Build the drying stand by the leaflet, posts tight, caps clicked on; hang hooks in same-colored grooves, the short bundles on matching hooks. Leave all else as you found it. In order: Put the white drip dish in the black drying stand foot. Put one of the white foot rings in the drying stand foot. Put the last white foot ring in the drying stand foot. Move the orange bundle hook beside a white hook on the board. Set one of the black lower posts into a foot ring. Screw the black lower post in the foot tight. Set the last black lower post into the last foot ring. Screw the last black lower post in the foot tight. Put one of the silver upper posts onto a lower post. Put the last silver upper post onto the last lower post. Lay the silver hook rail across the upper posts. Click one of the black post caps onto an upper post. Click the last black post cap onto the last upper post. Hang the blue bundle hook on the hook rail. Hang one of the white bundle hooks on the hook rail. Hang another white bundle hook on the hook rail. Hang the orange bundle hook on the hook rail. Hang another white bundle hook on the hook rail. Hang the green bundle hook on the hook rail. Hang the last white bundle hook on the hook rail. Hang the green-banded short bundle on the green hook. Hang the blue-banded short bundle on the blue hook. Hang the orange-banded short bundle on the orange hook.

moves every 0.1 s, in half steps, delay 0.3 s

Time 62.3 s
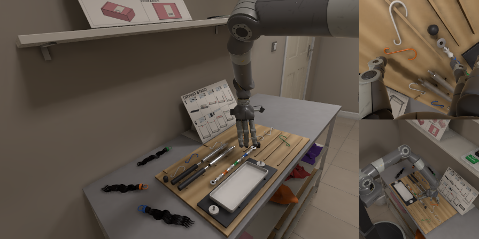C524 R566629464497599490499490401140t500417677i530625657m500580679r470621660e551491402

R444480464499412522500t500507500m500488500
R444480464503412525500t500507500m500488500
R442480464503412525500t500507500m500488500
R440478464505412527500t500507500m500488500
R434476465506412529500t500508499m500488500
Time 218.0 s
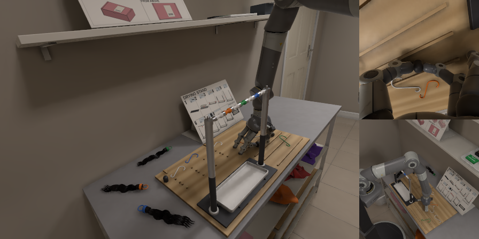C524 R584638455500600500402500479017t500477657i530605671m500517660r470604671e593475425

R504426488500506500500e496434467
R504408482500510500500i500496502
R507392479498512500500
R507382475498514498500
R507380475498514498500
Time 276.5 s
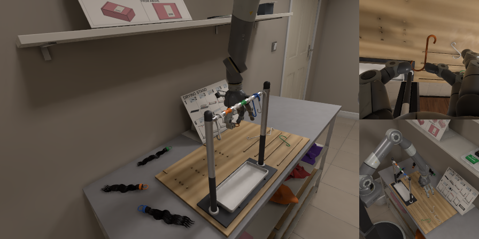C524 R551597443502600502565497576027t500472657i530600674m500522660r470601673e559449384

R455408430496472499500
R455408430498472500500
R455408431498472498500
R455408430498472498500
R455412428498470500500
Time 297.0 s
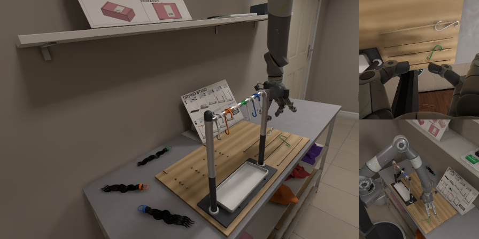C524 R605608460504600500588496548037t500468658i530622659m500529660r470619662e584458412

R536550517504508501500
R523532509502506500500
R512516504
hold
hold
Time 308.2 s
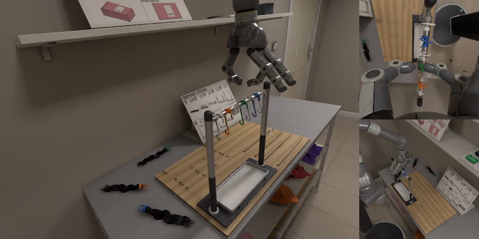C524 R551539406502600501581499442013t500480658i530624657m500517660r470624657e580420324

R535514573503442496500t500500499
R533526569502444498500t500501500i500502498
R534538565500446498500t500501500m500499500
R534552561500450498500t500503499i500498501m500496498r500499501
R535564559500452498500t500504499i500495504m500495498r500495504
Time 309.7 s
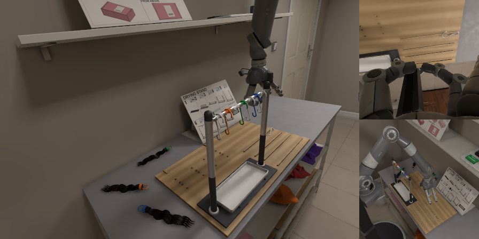C524 R584588459505600503583494555010t500482658i530625657m500515660r470625657e572444393

R552600553502492500500
R550598553502490500500
R544588548502492500500
R537572539502494500500
R525552525502496500500
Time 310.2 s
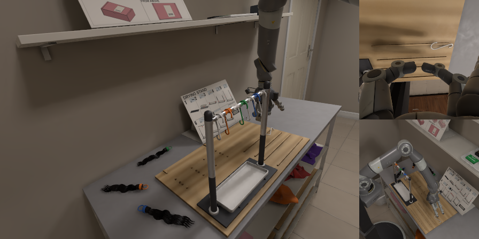C524 R600618476505600503577494564010t500482658i530625657m500515660r470625657e581466416

R516534516504498501500
R507518509
hold
hold
hold
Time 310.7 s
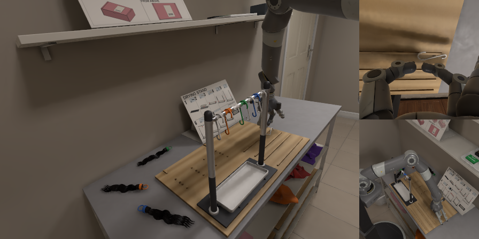C524 R605628482505600504575493566010t500482658i530625657m500515660r470625657e587479424

hold
R500520500
R500538498
R500544498
R498540500500500498500
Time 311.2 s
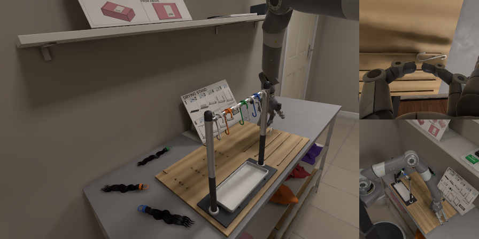C524 R605631481505600505575493566010t500482658i530625657m500515660r470625657e587480424

R498530498
R498518500500500500500
hold
hold
Rt500504500m500496500
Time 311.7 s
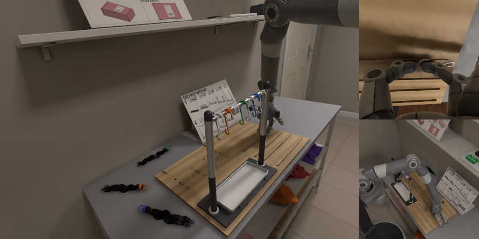C524 R605639481506600504575493566010t500482657i530625657m500515660r470625657e586488426

Rt500505500m500495500
Rm500495500
Rt500504501m500495500
Rt500503501m500495500
R500502500t500503501
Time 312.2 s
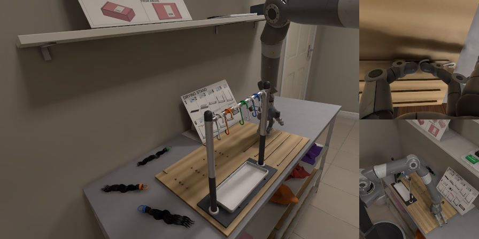C524 R605639481506600504575493566002t500486657i530625657m500511660r470625657e587488426

Rt500499500m500499499
Rt500501499i500497503m500496498r500498502
Rt500501498i500493506m500495496r500493506
Ri500493506m500495497
Rt500502499i500493506r500492506
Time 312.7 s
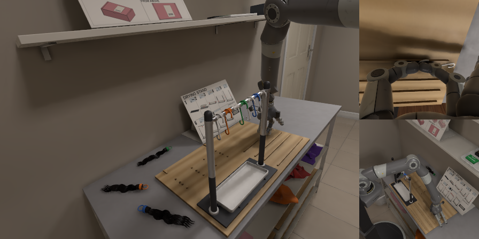C524 R605639481506600504575493566000t500488657i530625657m500509660r470625657e587488426

Ri500492506r500492506
Ri500492506r500492506
R500498500r500492505
R500484500i500495504r500492505
R500466500
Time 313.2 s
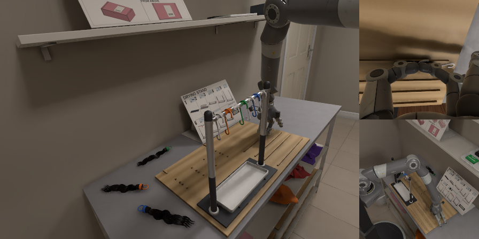C524 R605639481506600504575493566000t500487657i530612667m500508660r470612667e587488426

R498456500r500493504
R496458499t500501500i500502498m500497499r500496502
R487470510i500505496r500501499
R473484521500498498500r500505497
R455500534i500500499r500506497
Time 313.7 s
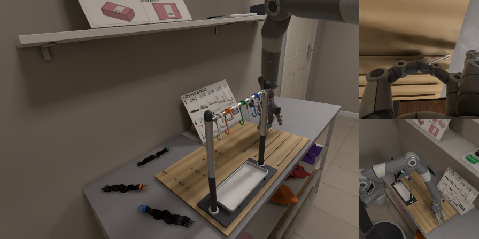C524 R604631481506600505575493566000t500487657i530608670m500508660r470603673e586481424

R440508543502498498500r500505497
R447512537502496498500
R456516525502498498500
R473522509r500501499
R480528495
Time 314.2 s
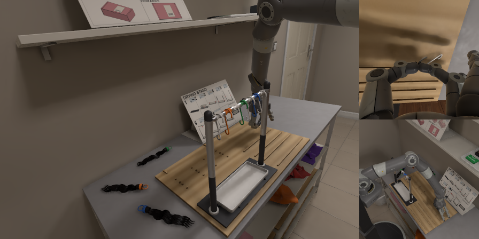C524 R591631491507600505573491568000t500487658i530610668m500508660r470609669e578487422

R483530490
R488530486
R491522491
R495514495t500502499
R497508496
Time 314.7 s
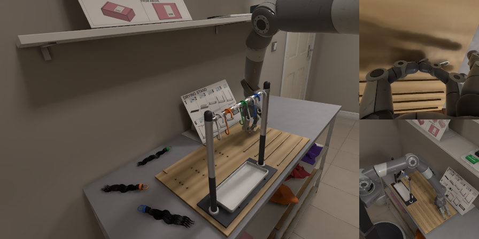C524 R587638490507600506573490568000t500487658i530610668m500508660r470610668e575494421

hold
R500500500
hold
Ri500501500m500499499r500501499
Rt500501500m500500499
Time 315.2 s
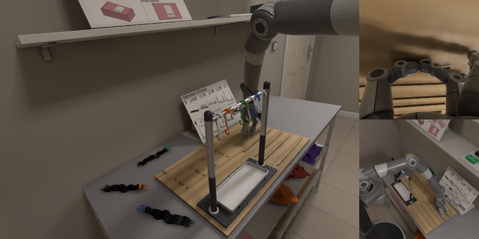C524 R586640489507600506573490567000t500487658i530610668m500508660r470610668e574496421

Rt500498500i500503498m500503500r500503498
R500498500t500492501i500508494m500509500r500508495
Rt500493500i500510492r500511493
Rt500495500i500510493r500510493
Ri500507495r500506495
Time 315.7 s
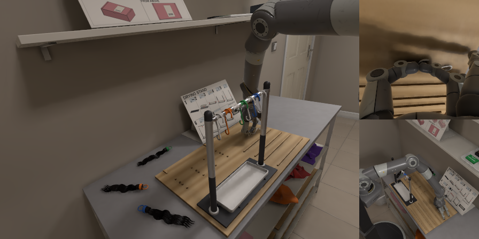C524 R586640489507600506573490567006t500484658i530615664m500513660r470616664e574496421

Ri500504497r500503497
R500496500r500502498
R500480500r500504496
R500462500i500501499
R500454498
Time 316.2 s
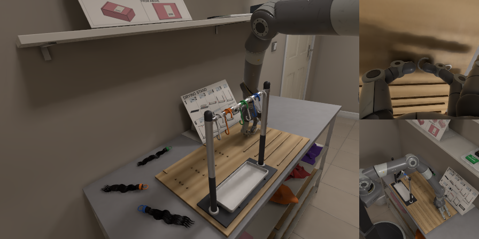C524 R586640489507600506573490567013t500481658i530624658m500517660r470621660e574495421

R500456500
R500472500
hold
hold
hold
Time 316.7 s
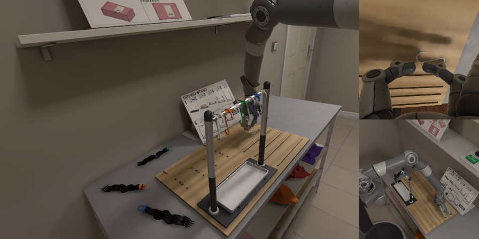C524 R586629489507600506573490567013t500481658i530623658m500517660r470622660e574487419

R500500500498480500500t500496500m500504500
R502500502496460499500t500488500m500512500
R505500505494442499500
R506500503494426499500t500492501
R503500504494414499500t500496500
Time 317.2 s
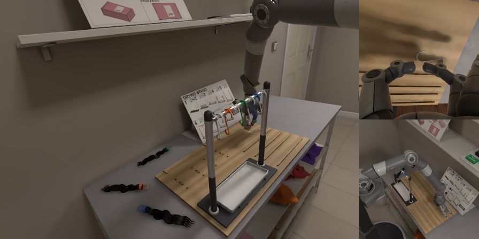C524 R586630489507600506562491578020t500477658i530623658m500521660r470622660e576486420

R503500504492410501500
R505500505494408501500
R505500505494406501500
R505500505494406501500
R505500505496410503500
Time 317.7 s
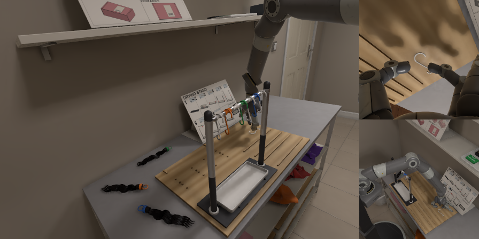C524 R587630490503600504476497597036t500469658i530623658m500529660r470622660e589484426

R503500504497420504500
R504500503498434502500
R502500500500452502500
R500500500500470502500
R502500500500486500500
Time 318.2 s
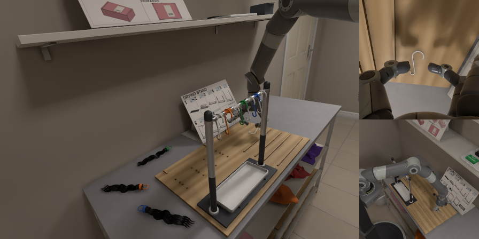C524 R588630492500600501418499557036t500469658i530623658m500529660r470622660e601484430

R500500500500496500500
R500500500
hold
R502504500500504500500
R500518498500514500500
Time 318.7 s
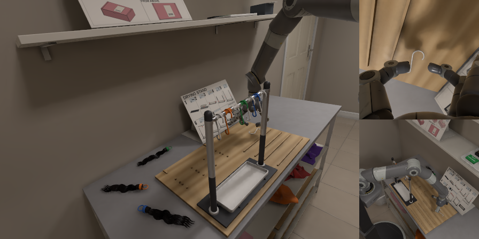C524 R588630492499600501410498544036t500469658i530623658m500529660r470622660e604484430

R498534498500524500500
R498542500500520500500
R498542500500510502500
R500530500
R502518498
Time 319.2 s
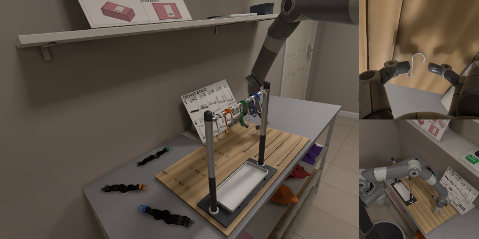C524 R588636491499600501417499555037t500469658i530623658m500529660r470622660e602490431

R500508500
hold
hold
Rt500506500m500496500r500503497
Rt500507500m500495500
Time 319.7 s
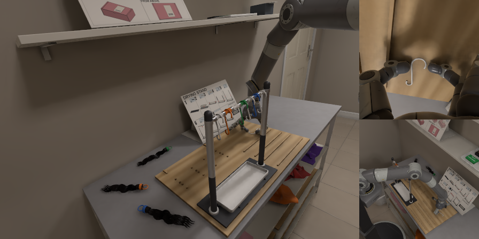C524 R588641491498600501418498557037t500469657i530623658m500529660r470622660e602494432

Rm500495500
Rm500495500
Rt500498500m500499499
Rt500499499i500499500m500497498r500502498
Rt500500499i500495504m500496498r500498502
Rt500502499i500493506m500495498r500495504
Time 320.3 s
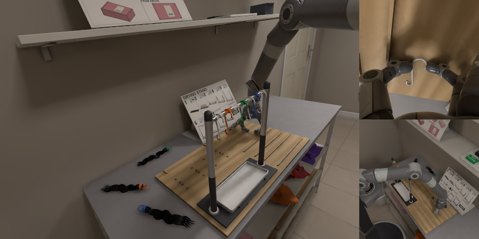C524 R588641491498600501417498556027t500474658i530623658m500524660r470621661e602494432

Ri500494504r500494504
Ri500496503r500494504
Rt500503499i500495503m500496499r500493505
R500498498i500492505r500492505
R500480498r500492505
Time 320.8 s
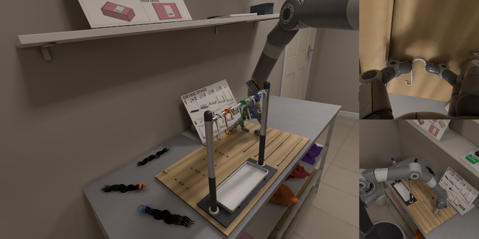C524 R588641492498600501417497556027t500473657i530615665m500523659r470615665e603493432

R499462496498498498500i500492505r500492505
R491448489498492498500i500492505r500492505
R484440480500486498500
R472428466500474498500
R460416450500460500500
